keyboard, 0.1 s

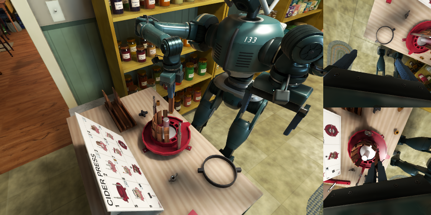R 26 433 576, 0 100 1, 48 -1 88, 6. L 277 342 331, 1 100 0, -67 0 74, 110. Base. Camera 1438, -2 66 75, 100 4 0

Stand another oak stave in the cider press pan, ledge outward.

R> f18 x6
